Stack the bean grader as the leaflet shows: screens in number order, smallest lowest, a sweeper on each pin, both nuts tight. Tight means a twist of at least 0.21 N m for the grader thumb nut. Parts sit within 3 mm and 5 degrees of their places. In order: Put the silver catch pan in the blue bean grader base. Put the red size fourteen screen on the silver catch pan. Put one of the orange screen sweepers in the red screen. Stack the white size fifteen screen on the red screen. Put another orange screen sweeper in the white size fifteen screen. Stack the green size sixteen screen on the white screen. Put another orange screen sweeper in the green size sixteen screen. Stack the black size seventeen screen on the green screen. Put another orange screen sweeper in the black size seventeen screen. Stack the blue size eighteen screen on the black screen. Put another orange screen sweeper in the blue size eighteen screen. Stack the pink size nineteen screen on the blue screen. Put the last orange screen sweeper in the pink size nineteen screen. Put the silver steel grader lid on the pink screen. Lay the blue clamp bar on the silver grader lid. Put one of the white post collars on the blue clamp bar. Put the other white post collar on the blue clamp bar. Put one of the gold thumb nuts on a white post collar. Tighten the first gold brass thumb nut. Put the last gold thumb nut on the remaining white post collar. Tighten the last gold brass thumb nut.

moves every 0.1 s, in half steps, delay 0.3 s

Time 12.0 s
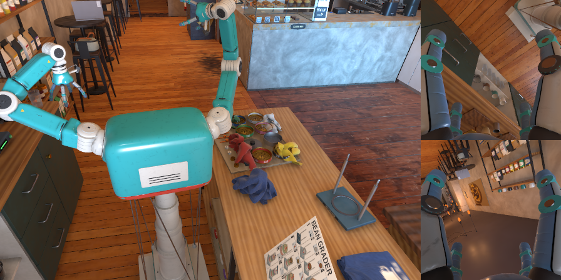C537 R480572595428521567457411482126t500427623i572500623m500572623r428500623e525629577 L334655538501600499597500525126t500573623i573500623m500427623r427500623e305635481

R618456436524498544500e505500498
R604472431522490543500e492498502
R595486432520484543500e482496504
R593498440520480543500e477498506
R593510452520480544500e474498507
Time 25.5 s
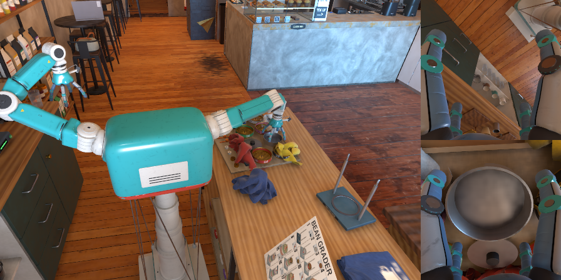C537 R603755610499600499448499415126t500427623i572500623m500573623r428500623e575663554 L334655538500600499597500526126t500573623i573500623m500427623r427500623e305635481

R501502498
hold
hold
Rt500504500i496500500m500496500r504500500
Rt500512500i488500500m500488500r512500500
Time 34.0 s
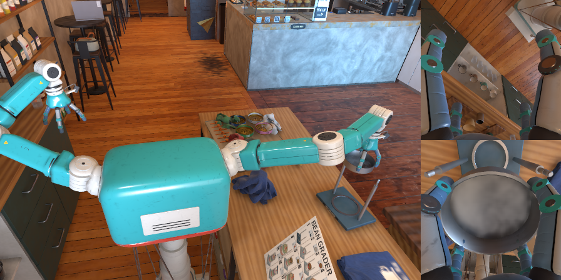C537 R657686470500600500454500411112t500437624i562500624m500562624r437500624e597640430 L352655487500600499598500521126t500573623i573500623m500427623r427500623e320635432

Ri441498489r559498489
R502502501i441498489r559498489
R504520502i441498489r559498489
R508542502i441498489r559498489
R514568503i441498489r559498489
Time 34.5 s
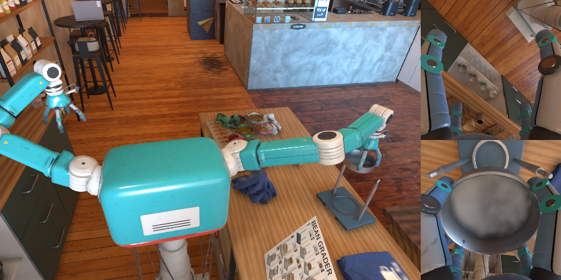C537 R657686470500600500455500411112t500437624i562500624m500562624r437500624e597640430 L352655487500600499598500521126t500573623i573500623m500427623r427500623e320635432

R517588507i441498489r559498489e514534512
R519596508i441498489r559498489
R520596506i441498489r559498489
R520596506i441498489r559498489
R517590507i441498489r559498489
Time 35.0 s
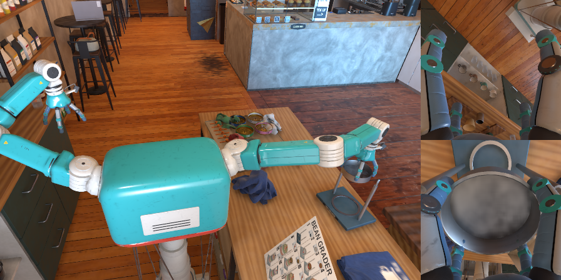C537 R660704471500600500455500411112t500437624i562500624m500562624r437500624e599645432 L352655487500600499598500521126t500573623i573500623m500427623r427500623e320635432

R513566505i441498489r559498489e509536525
R509542500i441498489r559498489
R508532498i441498489r559498489e503538506
R509532500i441498489r559498489e502562501 Le500500500
R508540502i441498489r559498489e497576501
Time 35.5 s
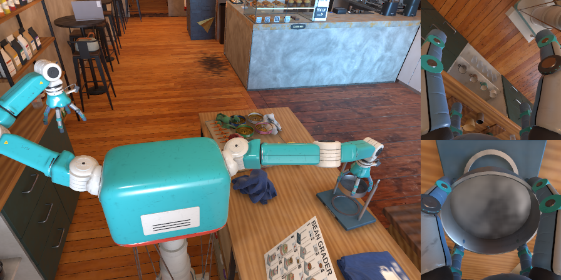C537 R665728473500600500455500411112t500437624i562500624m500562624r437500624e603655440 L352655487500600499598500521126t500573623i573500623m500427623r427500623e320635432

R508558502i441498489r559498489e495582518
R508572502501502498500i441498489r559498489e494582533
R505570503i441498489r559498489e491568543
R503560504i441498488m499441488r559498488e490548545
R499544502i441498488m499441488r559498488e493530539
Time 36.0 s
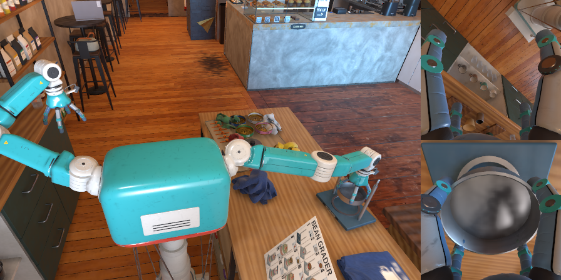C537 R667741473500600500455500411112t500437624i562500624m500562624r437500624e603672443 L352655487500600499598500521126t500573623i573500623m500427623r427500623e320635432

R500524500i441498489r559498489e498516526
R500512500i441498489r559498489e499508520
R501510498i441498489r559498489e500504518
R500508500i441498489r559498489e499502515
Ri441498489r559498489e501504507
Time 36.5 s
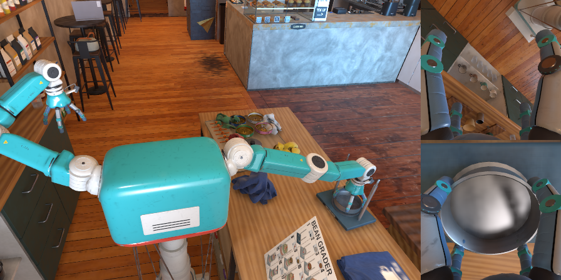C537 R668755473500600500454500411112t500437624i562500624m500562624r437500624e600684453 L352655487500600499598500521126t500573623i573500623m500427623r427500623e320634432

Ri441498489r559498489
Ri441498489r559498489
Ri441498489r559498489
R498504499i441498488m499441488r559498488
R496502500i441498488m499441488r559498488
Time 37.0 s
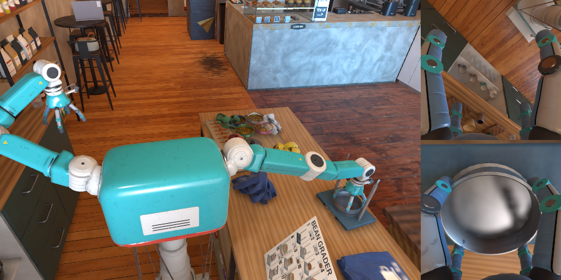C537 R668755473501600499454499411112t500437624i562500624m500562624r437500624e600684456 L352655487501600499598500521126t500573623i573500623m500427623r427500623e320634432

R496500500i441498488m499441488r559498488
R496498500i441498489r559498489
Ri441498489r559498489
R497498501501500503500i441498488m499441488r559498488
Ri441498488m499441488r559498488
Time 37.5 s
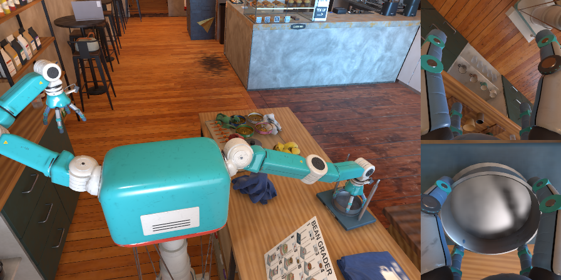C537 R667755473501600499454500411112t500437624i562500624m500562624r437500624e600685453 L352655487500600499598500521126t500573623i573500623m500427623r427500623e320634432

R500494500i441498488m499441488r559498488
Ri441498488m499441488r559498488
Ri441498488m499441488r559498488
Rt500527501i457498497m499456497r544498497
Rt500508501i487499502m500487502r513499502
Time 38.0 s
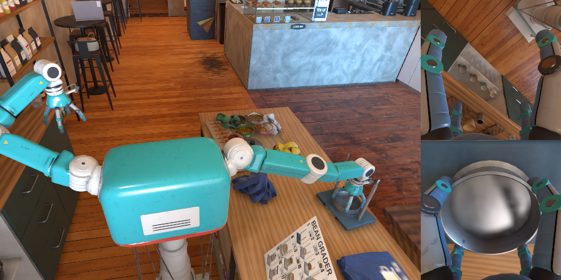C537 R667755474500600500454499411112t500437624i562500624m500562624r437500624e600685453 L352655487500600499598500521126t500573623i573500623m500427623r427500623e320634432

Rt500499500i501500500m500501500r499500500
Rt500498500i502500500m500502500r498500500
Rt500497500i503500500m500503500r497500500
Rt500496501i504500501m500504501r496500501
Rt500493500i506500500m500506500r495500500
